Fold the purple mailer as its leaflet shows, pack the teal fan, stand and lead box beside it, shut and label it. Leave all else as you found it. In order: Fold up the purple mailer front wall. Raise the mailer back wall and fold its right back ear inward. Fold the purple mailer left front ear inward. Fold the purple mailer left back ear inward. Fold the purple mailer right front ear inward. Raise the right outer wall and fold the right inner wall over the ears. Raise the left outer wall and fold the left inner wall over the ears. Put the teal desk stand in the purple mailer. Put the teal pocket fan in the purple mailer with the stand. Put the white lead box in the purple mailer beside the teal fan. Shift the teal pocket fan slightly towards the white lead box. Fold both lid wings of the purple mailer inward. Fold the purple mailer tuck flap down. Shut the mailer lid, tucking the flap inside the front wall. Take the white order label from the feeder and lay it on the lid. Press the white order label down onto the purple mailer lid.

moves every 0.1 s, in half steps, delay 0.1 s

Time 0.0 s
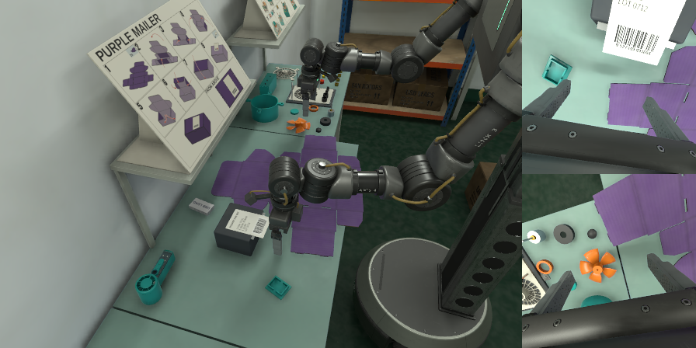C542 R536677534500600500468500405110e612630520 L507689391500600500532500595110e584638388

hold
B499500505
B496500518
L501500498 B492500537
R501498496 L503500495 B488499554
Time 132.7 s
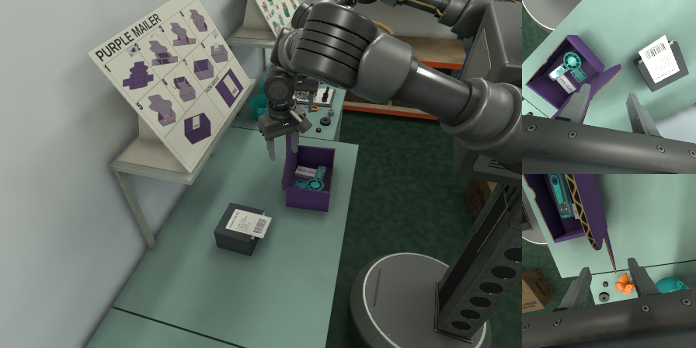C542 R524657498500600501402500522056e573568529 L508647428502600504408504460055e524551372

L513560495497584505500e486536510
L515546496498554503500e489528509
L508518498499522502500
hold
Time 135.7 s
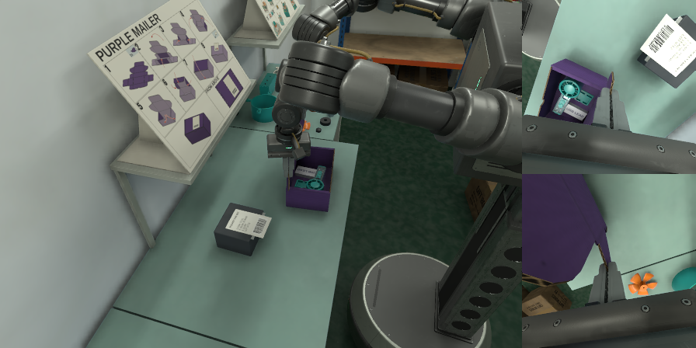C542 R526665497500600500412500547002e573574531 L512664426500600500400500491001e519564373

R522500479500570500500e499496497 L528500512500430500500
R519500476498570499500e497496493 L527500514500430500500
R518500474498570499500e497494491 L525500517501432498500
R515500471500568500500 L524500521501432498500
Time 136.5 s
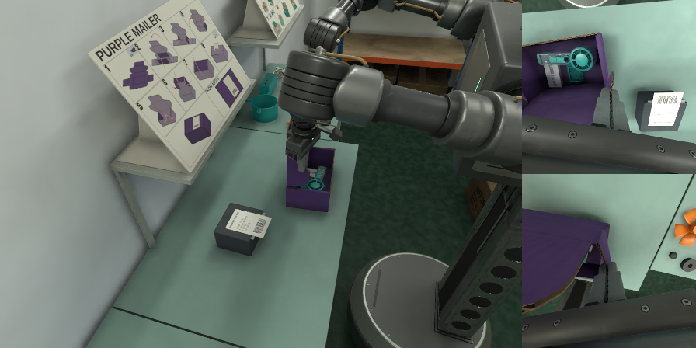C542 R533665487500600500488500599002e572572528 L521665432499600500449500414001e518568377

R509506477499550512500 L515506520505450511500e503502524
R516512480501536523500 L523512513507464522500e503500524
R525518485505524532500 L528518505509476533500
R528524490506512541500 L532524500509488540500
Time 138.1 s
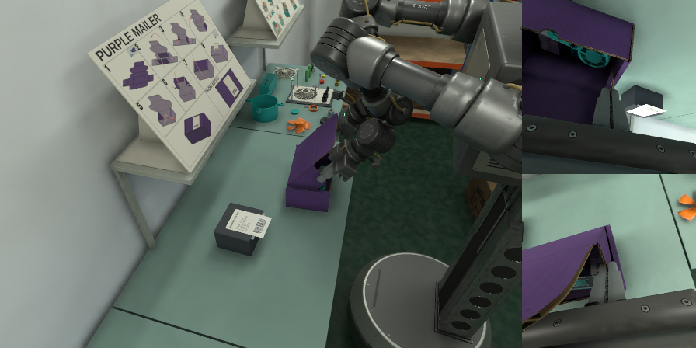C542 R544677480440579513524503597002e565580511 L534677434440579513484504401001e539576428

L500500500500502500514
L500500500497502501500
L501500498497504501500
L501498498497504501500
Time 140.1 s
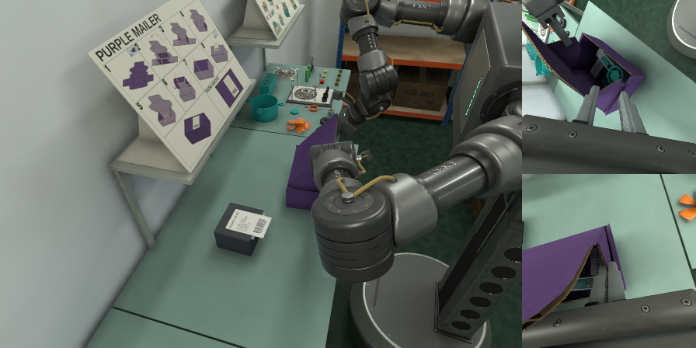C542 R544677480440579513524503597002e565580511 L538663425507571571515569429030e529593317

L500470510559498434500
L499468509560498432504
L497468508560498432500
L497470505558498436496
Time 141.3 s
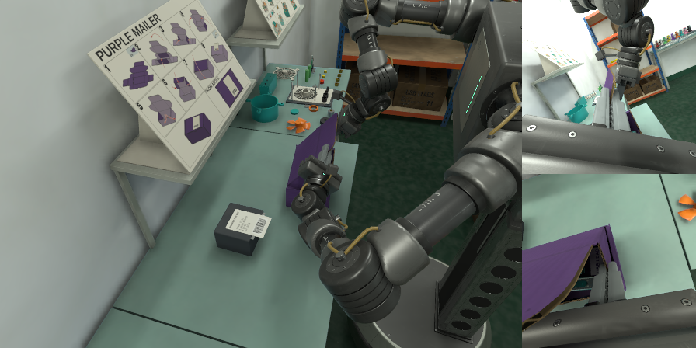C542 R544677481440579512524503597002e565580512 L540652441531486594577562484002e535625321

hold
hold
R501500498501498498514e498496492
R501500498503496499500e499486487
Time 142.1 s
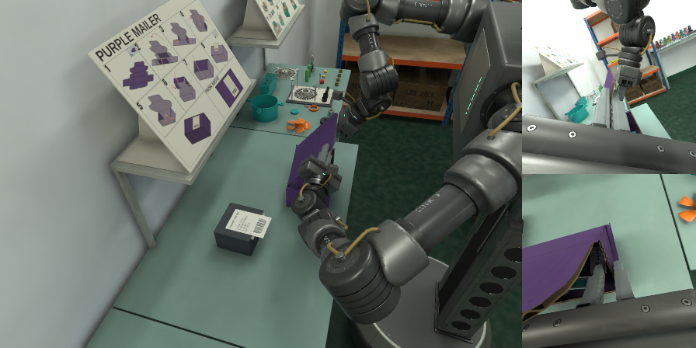C542 R544677480440579512522502597016e565577509 L539652441531486594577562484002e535625321

R532470546496496499500e521484572
R524488586488498499503e554514677
R511508609486500495500e595544738
R497514607486500493514
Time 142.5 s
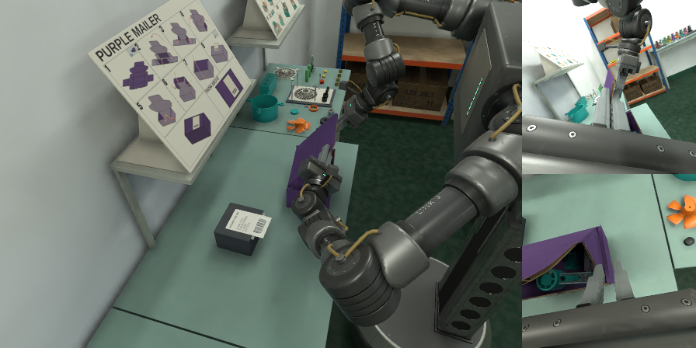C542 R550672488440579509520504598016e569574522 L540652440531486594577562484002e534625321

R464526575491500482500
R424536540497498469510
R394544513501496460500
R386546507500498457511e456510448
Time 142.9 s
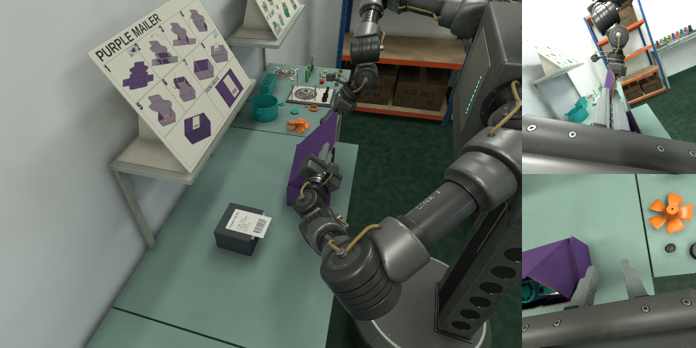C542 R544677505450586504521507597040e587583553 L540652442530486594577562484002e535626321

R395546501499498458500e439514422
R408542493500498464510
R426532459501498474500
R444522423501500484511
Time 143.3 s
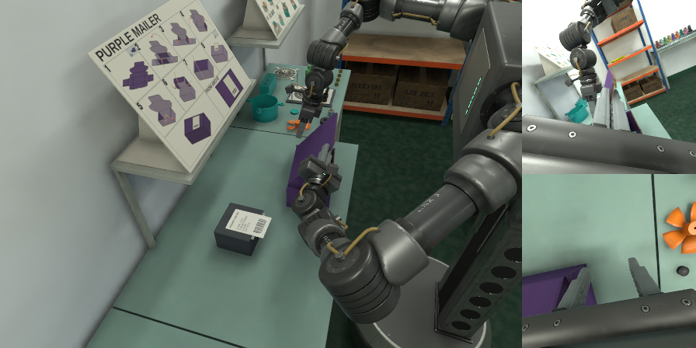C542 R523686505476597503520502598061e576586539 L540652441531486594577562484002e535625321

R459516393
R469514382501500498510
R472512377
R472512377502500501505 L501502498
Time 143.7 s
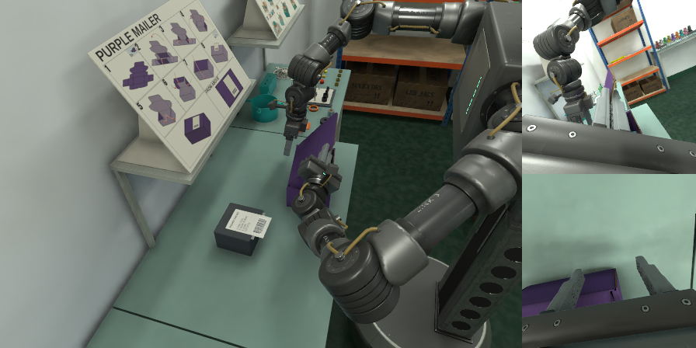C542 R513690486484599503520500598082e566592518 L540652441531486594577562484002e534625321

R480512394 L507508497501500506500
R491514417 L515516496503500514500
R506514448499500502500 L515516496501500513500
R516514470
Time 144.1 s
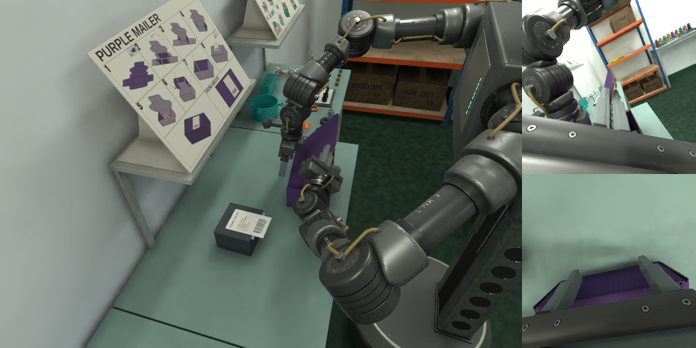C542 R509692465484599504520499598087e562596498 L541653440531486594574565485002e535626321

R515510488 L502504501
hold
hold
L508512498505500525500
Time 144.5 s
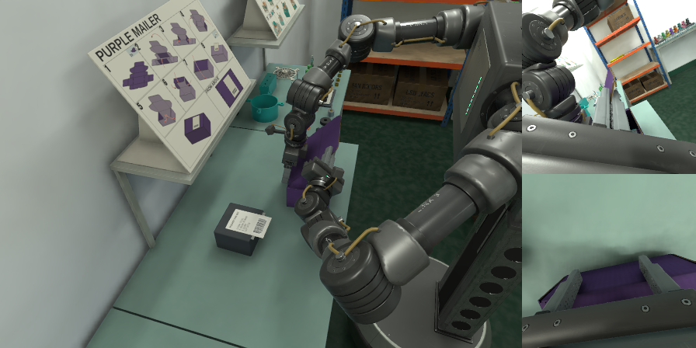C542 R511694461483598504520500598087e562598496 L542654440532487594573567485002e535626321

L515520496510500553500
L517526497513500569500
L512528496515500571500e486484510
Re498494496 L508530498515498571500
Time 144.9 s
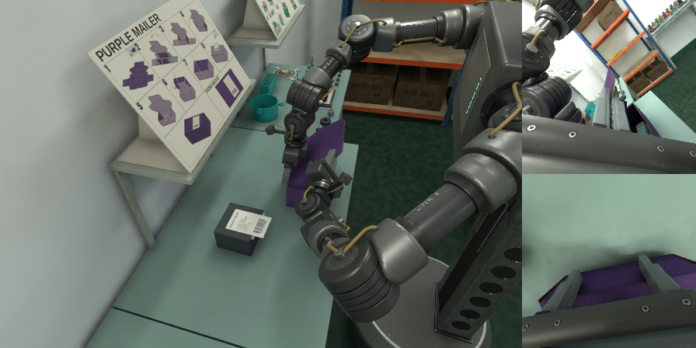C542 R511694461483598504520500598087e562598496 L544657440535491593551585490002e534625321

L506530499515498571500
L500530500515498571500
L497532501515498571500
L494530501515498571500
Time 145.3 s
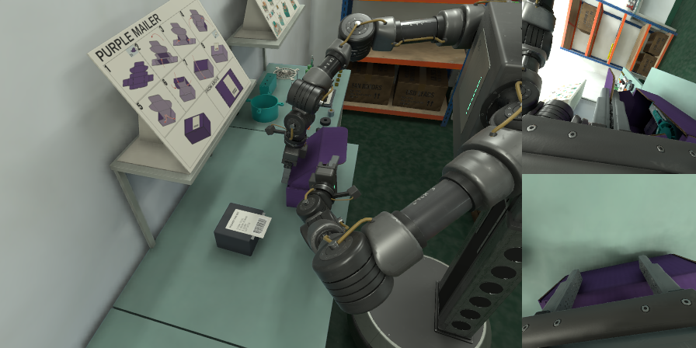C542 R511694461483598503520500598087e562597496 L546662440537499593506600499002e532622324

L492530502515498571500
L488530504513498569500e489488512
L486524503512498561514
L494506501503500517500
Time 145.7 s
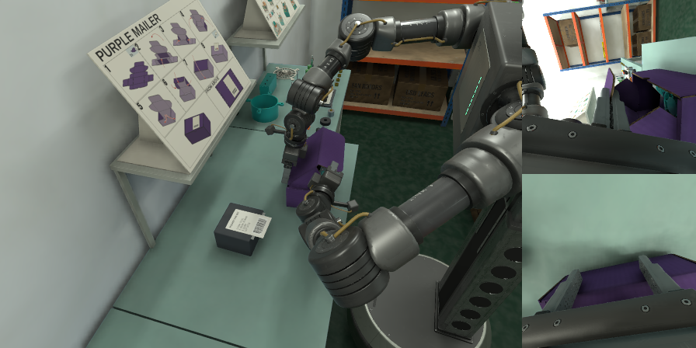C542 R511694461483598503520500598087e562597496 L545668440536507593459591509002e530620325

L506488499494500467540
L508472498488498436540
L506468499485498427540
L503464499485500427540
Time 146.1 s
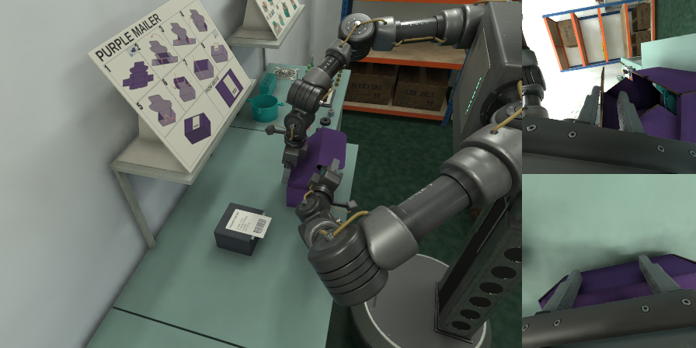C542 R511694461483599503520500598087e562597496 L545667440536505593468595507034e530621325

L500466500487500431540e504504493
L499478502492500456527e502502497
L499490502
hold
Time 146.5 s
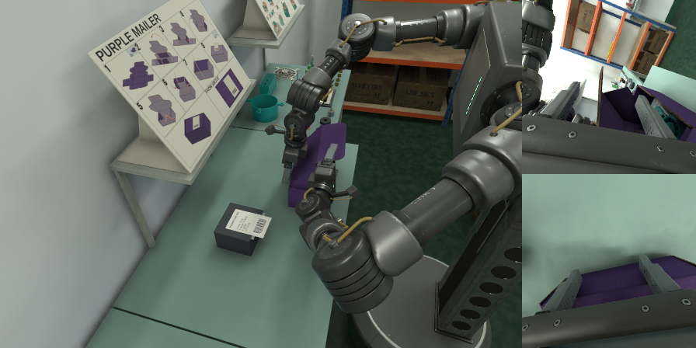C542 R511694461483599504520500598087e562597496 L545661440537498593512599498090e532622323

hold
L505506503470486509500
L508514503440474517500
L511516491425482522500
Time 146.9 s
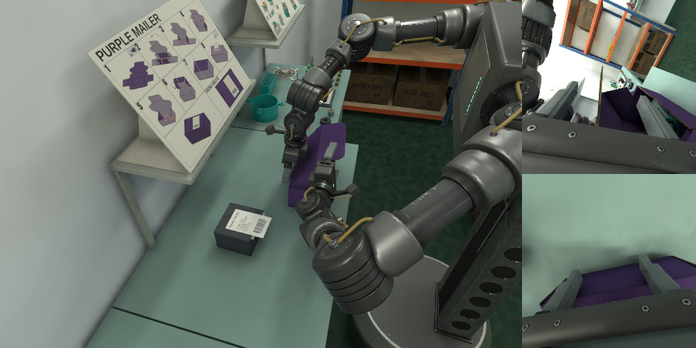C542 R511694461483599504520500598087e562597496 L545661440534504594512599491090e531620322

L510518478426498520500e467394516
L506520473426508520500
L502524475432508526500
L498538484459502542500
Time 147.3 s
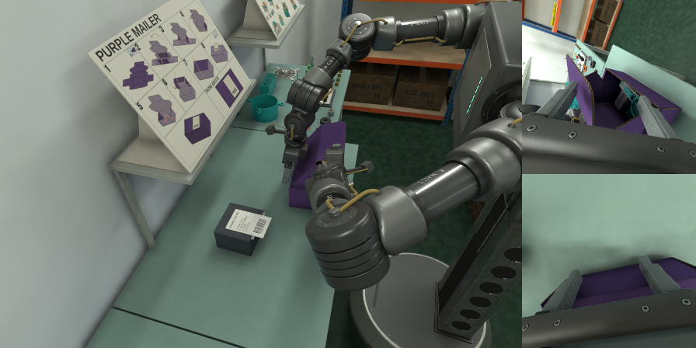C542 R511694461483599504520500598087e562597496 L547665437524553581500584445090e526600324

L495552497491500559500
L487556501511500570500e509580497
L476544503514500575500
L468532505515500573500
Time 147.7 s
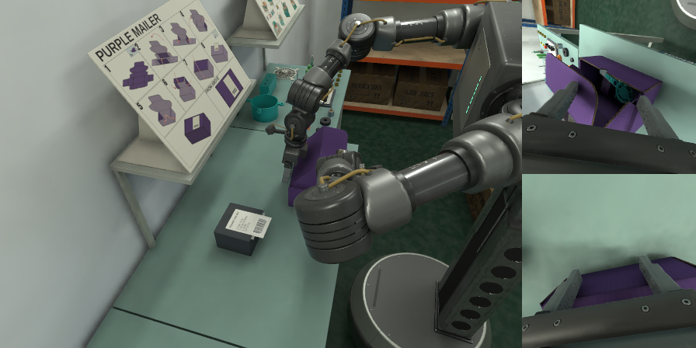C542 R512694461483599503520500598087e562597496 L547672435505569572476571433090e523601330

L463524509513498569500
R502502501 L461520507513498567500
R500506500 L461516507513498567500e572628479
R500510500 L459512506514498568500e573618492
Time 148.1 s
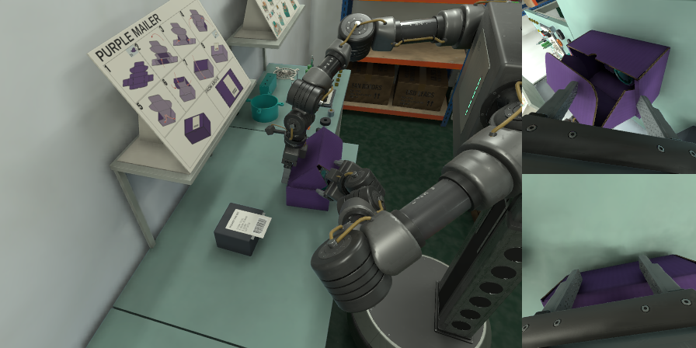C542 R511694461483598503521500598087e562597496 L540678437472554579441555441090e533625323

R500512500 L459506506516496569500e568604503
R500512500 L464504502516496566500e559586509
R500514500 L476502500511496556500
R500518500 L487504498510496543500
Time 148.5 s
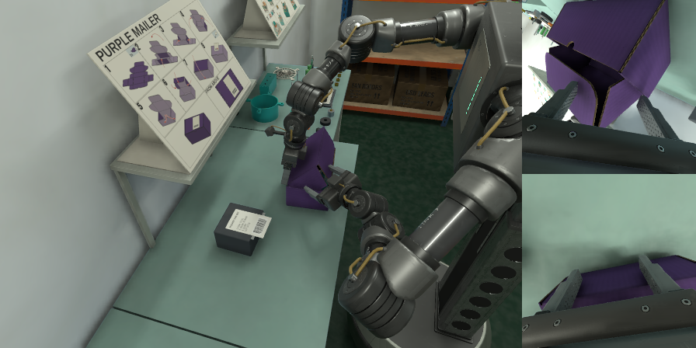C542 R511696461483599503521500598087e562598496 L534680438452529583422529445090e546645323

R497520501 L496506499507498532500
R497524501 L501510498506498526500
R497522501 L504510498504498519500
R499522502 L506510499504498512500
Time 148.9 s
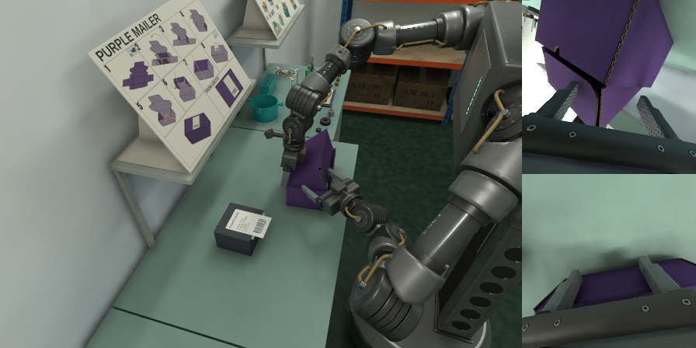C542 R511698461484599503521501598087e562600494 L533681438447514584417514445090e551652324

R499520502 L506510499503500509500
R499518502 L503508499502500508500
R499516502 L500504500
hold
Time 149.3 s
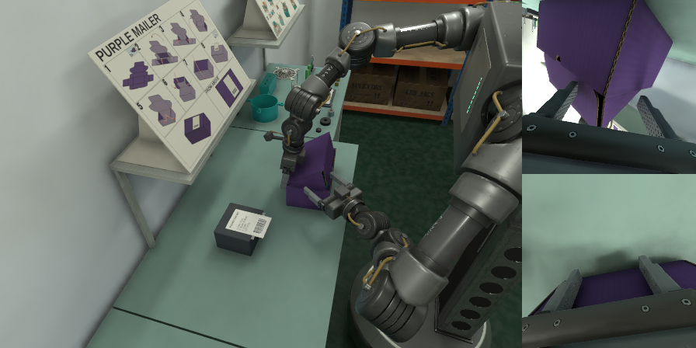C542 R510701461484599503521501598087e562602493 L534683437446506584416506446090e554655325

hold
hold
R497516501
R496522502
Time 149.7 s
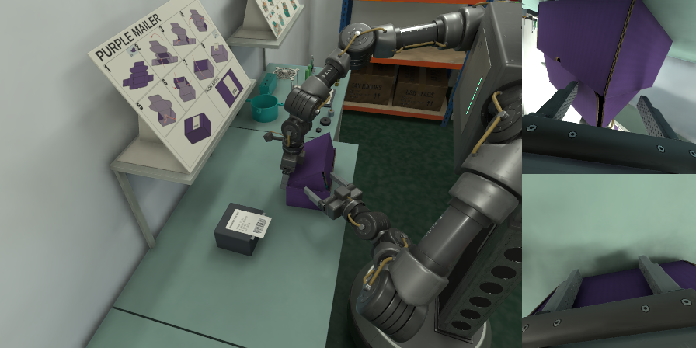C542 R510701461485599503521500598087e562603493 L534683437446506584416506445090e554656325

R496524502 L497500501
hold
hold
hold
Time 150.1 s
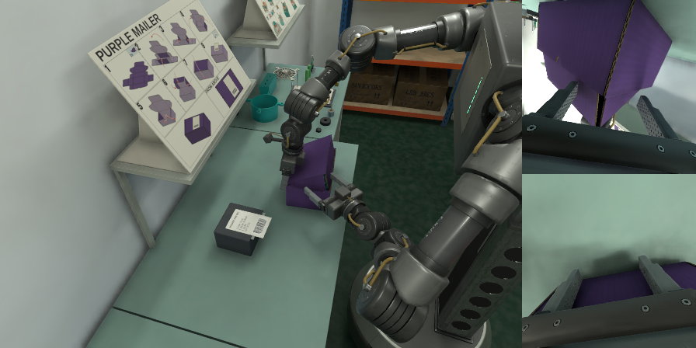C542 R510702461485599503521500598087e562604492 L534683437446506584416506445090e554656325

hold
R497518501 L516496484
R496526502 L532492466
R494528501 L546492454
R494524501 L544490457e523494470
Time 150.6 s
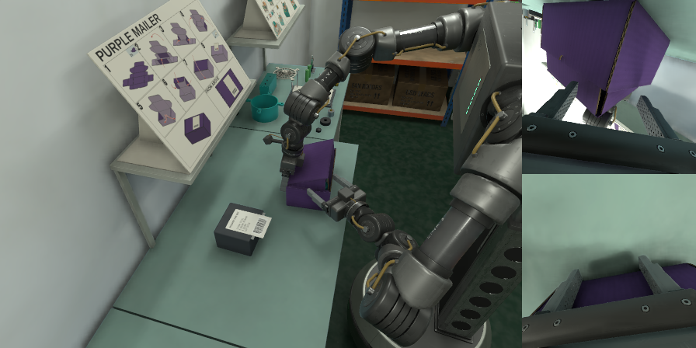C542 R510704461485599503520500598087e563605492 L537683434446507584417506445090e556655322

R494524501 L530496474
R496524502
R496520502
L496500502
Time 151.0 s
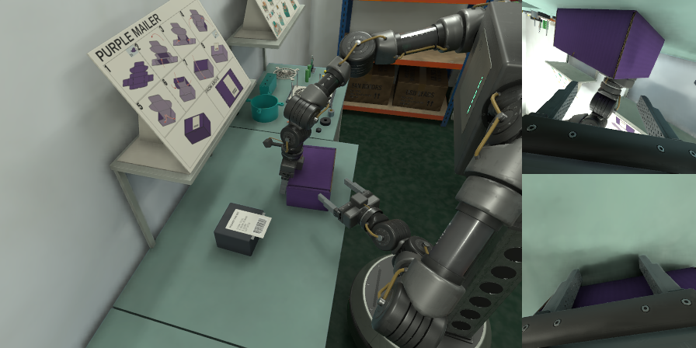C542 R509707461484599503521500598087e563608490 L544681428445506584417506445090e559655318

hold
hold
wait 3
L494504501
hold
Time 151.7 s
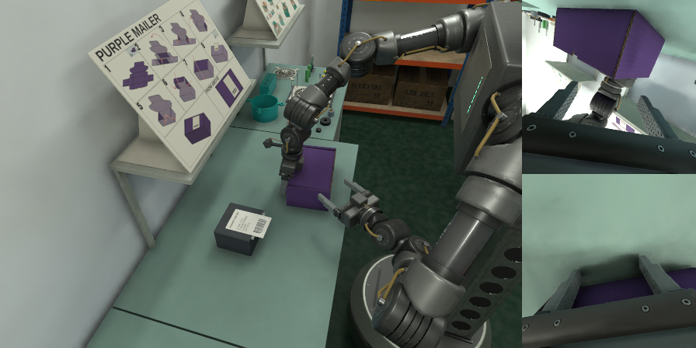C542 R509707461484599503521500598087e563608490 L544681428445506584417506445090e559655318

L496502502
hold
hold
hold
R496484502 L470500480521496473480
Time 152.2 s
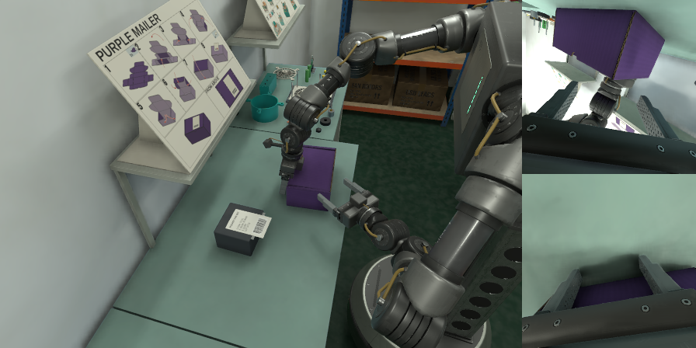C542 R509707461484599503521500598087e563608490 L543681429445506584417506445090e559655318

R496452502 L441498455542492446462
R500414507 L421496434552488431500
R512394508501500503495 L421496424552490431460
R520388513500500500500 L416494417554488431465e491442453
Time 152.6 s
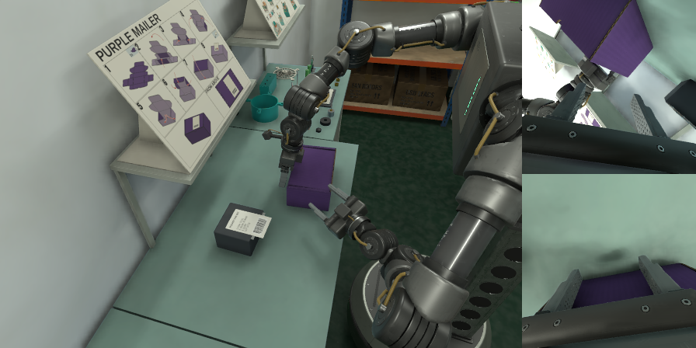C542 R509696462483599504520500598087e562601494 L532681419442504582429548448061e558649313

R523400516498500499470 L413496414554488431476
R525434527494500498500 L410498415554488431500
R533464537489500498464 L406498414556490432500
R538482543488500497500e521480587 L410496419558490433500
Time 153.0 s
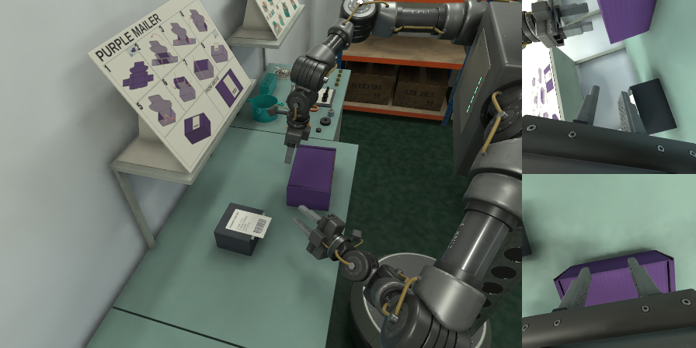C542 R514679466483599501520502598050e563587505 L514680402438502578466589471030e558638304

R538482543486498495466e522484578 L420494429554490438500
R538484543488498497500e527486578 L448496455535492459500
R542484545486500495483 L477500480515496481500
R553480558483500496500
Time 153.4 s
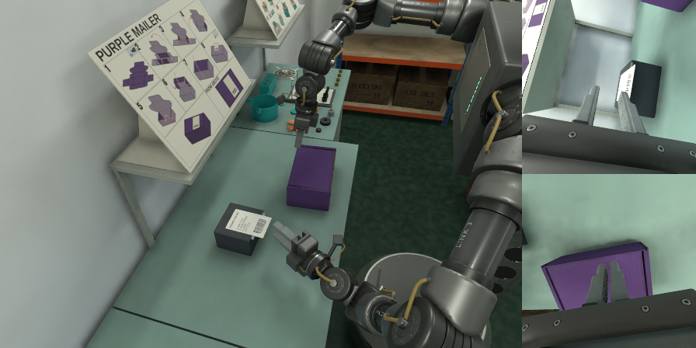C542 R522676474485599492520511597000e567583521 L500680390435501576501600499030e558632299

R556472567479500495500 L502498501
R543480551
R519492522
R503500499498498499500
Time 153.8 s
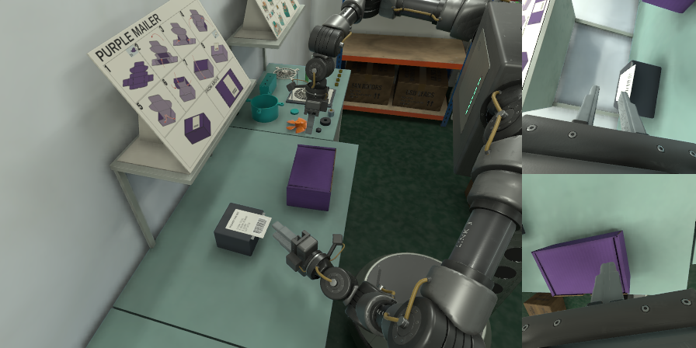C542 R531672485487598482520520596000e577582540 L500679390434501575502600499030e558632299

hold
hold
hold
hold
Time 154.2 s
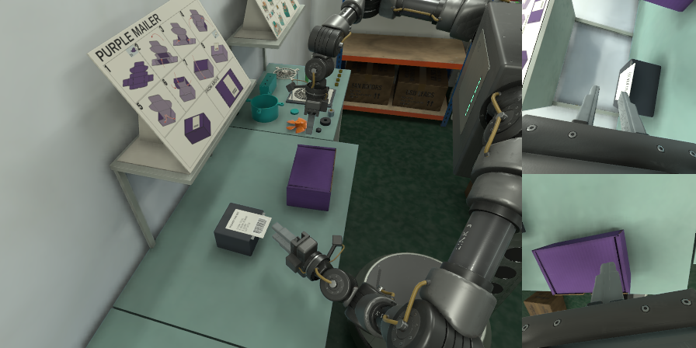C542 R531672485487597481520521596000e578583541 L500680390434501575502600500030e558632299

hold
R500500500 L503500499
R502500501
L503498502
